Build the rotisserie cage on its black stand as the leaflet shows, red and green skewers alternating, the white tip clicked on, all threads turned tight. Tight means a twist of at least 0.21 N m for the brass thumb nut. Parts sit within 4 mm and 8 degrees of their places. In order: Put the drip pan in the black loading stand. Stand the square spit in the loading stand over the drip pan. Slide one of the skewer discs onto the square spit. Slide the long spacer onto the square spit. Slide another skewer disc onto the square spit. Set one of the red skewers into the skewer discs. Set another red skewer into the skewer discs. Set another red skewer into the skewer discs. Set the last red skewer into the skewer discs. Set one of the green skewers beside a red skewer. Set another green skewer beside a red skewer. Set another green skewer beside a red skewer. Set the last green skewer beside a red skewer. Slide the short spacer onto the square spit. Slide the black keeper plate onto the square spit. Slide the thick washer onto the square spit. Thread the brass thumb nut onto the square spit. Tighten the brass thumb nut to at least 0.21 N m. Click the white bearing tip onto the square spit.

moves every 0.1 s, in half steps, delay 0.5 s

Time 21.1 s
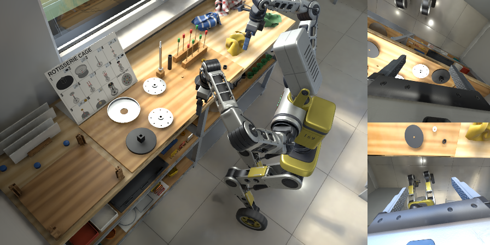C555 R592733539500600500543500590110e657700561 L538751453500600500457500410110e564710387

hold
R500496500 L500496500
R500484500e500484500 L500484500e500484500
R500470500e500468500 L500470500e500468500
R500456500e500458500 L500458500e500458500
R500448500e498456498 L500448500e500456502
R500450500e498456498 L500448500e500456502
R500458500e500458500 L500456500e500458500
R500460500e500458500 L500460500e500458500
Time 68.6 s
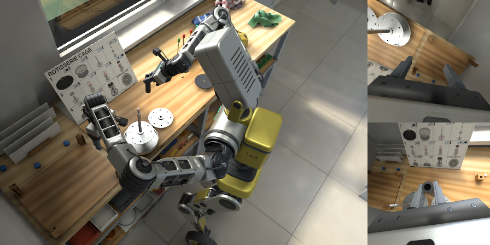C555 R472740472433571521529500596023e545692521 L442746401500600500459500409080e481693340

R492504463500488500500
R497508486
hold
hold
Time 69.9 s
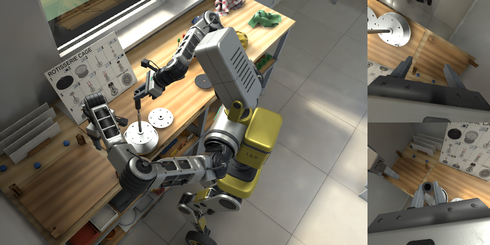C555 R466730443429571499499501600023e535689509 L442746401500600500459500409080e481693340

R500546500
R500562500
R500580500
R500592500
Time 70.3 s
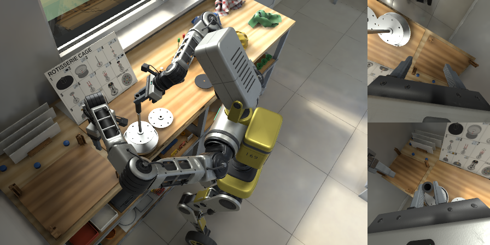C555 R466737444430571499499501600023e534691510 L442746401500600500459500409080e481693340

R502590498
R502578498
R500564500
R500546500
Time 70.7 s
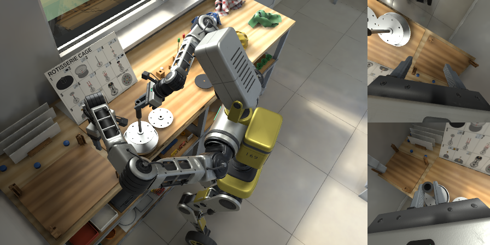C555 R466748444430571499499501600023e531696510 L442746401500600500459500409080e481693340

R502528500
R502512500
hold
hold
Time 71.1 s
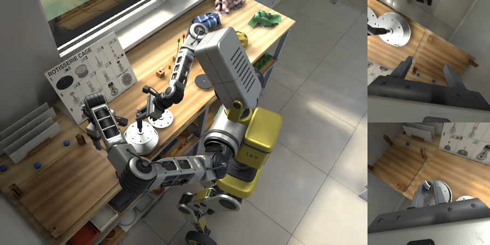C555 R466769443430571499499501600023e525708509 L442746401500600500459500409080e481693340

hold
R498500502500500500513
hold
R500500500
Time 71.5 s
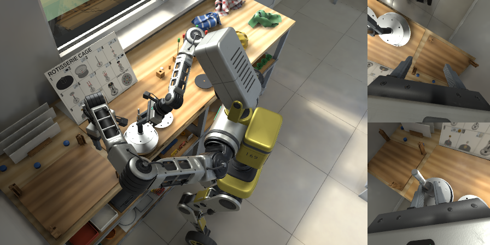C555 R466774443430571499499501600023e524710509 L442746401500600500459500409080e481693340

hold
R510492500
R525476501
R544456503498502498500
R561444508495504495500e535452520
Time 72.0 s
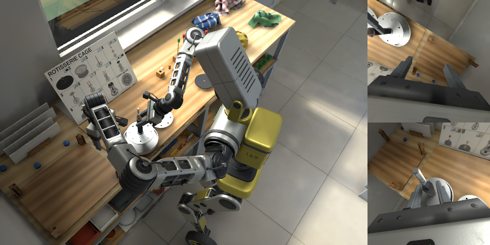C555 R466774444430571499499501600036e524710509 L442746401500600500459500409080e481693340

R557462521487514484508e537470531
R538500537472526471500e536506546
R520528549461534461500
R514536550461538457500
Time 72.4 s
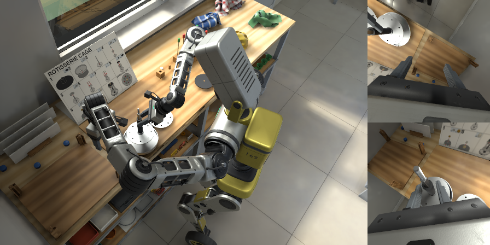C555 R470771444430572498499501600036e526707511 L442746401500600500459500409080e481693340

R516536548461538459500
R516536548461538459500
R514534548459536459500
R513532546459536459500
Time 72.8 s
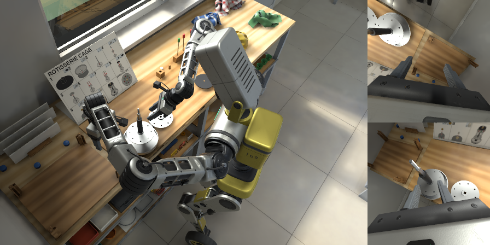C555 R480766449441581496514515598044e535706520 L442746401500600500459500409080e481693340

R513532544461536459500
R513530544461536459500
R513530544461536459500
R513528544461538459500
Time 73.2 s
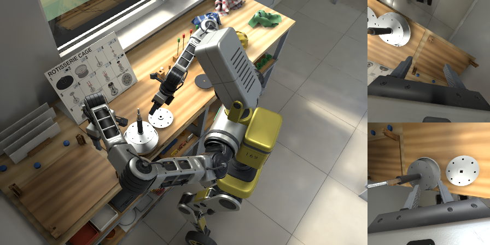C555 R483774460466593483548533581044e543716530 L442746401500600500459500409080e481693340

R511528545461538459500
R509526545461536461500
R509526545461536461500
R509526543461534461500e517532505
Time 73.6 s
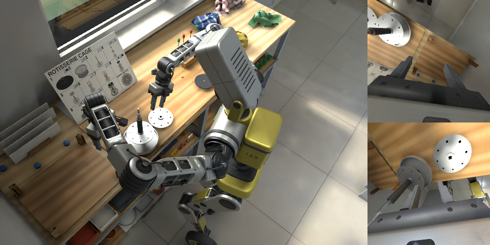C555 R486780470487591460578534553044e551726536 L442746401500600500459500409080e481693340

R507528533469526469500
R502532520484516483500
R501526506494506493500
R500512500
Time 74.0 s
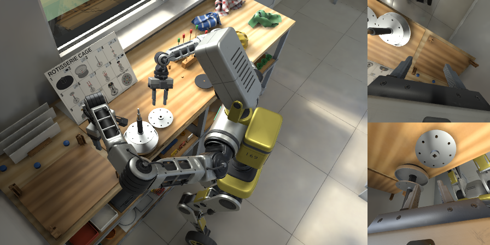C555 R489786480499577437596518520044e557735539 L442746401500600500459500409080e481693340

hold
hold
R500518492
R500538482
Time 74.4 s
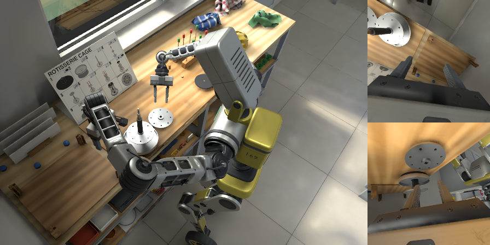C555 R490793486501564423600501501044e558740539 L442746401500600500459500409080e481693340

R501554473500502500500
R502558471
R503550475
R500538482
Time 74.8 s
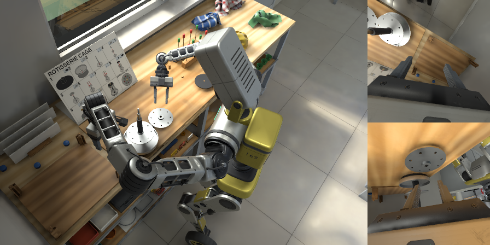C555 R490793486501564423600500501044e558740539 L442746401500600500459500409080e481693340

R499528486
R500520490
R499510494
hold
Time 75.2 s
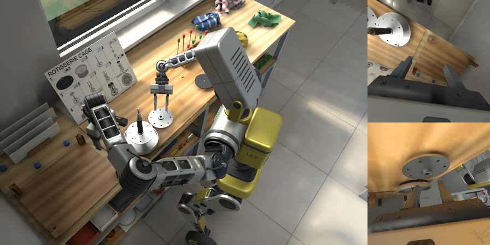C555 R490805480500564423600500501044e556746537 L442746401500600500459500409080e481693340

R500500500
R500500500500500500460
R500500500500500500460
R500500500500500500471
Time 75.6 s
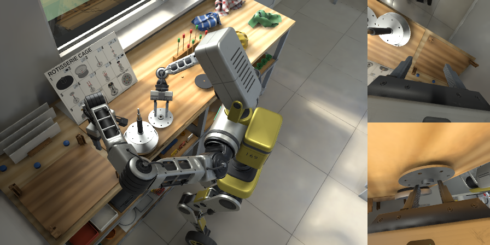C555 R490811477500564423600500501044e555749536 L442746401500600500459500409080e481693340

hold
hold
hold
R500478500
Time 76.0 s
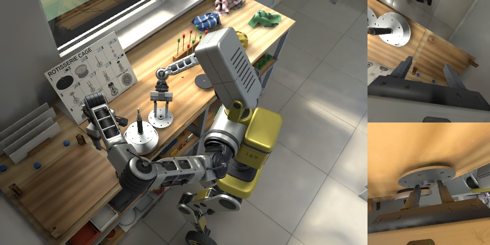C555 R490811477500564423600500501029e555749536 L442746401500600500459500409080e481693340

R498452498e500470508
R487424495
R480410490
R471400486
R467398480
R467400480
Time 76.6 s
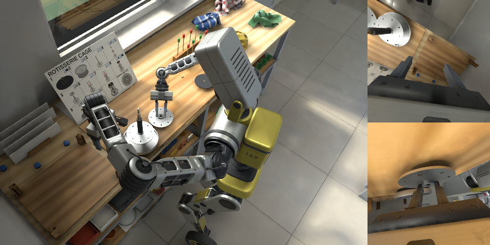C555 R490808477500564423600500501029e555748536 L442746401500600500459500409080e481693340

R466400482
R466400482e469454486
R465400480e465450480
R467400480500500500500
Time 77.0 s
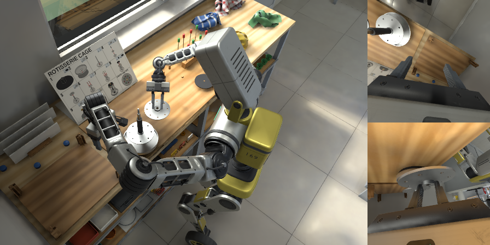C555 R484785474500564423600500501029e552737537 L442746401500600500459500409080e481693340

R468400482
R468402482
R470412484
R477444488
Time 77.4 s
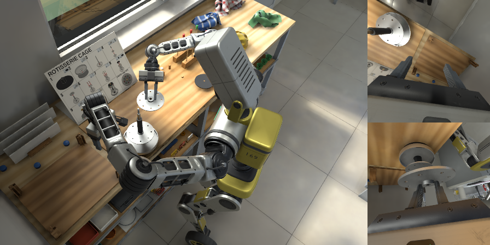C555 R477764470501564423600500501029e545727533 L442746401500600500459500409080e481692340

R486480493
R493498497
hold
hold
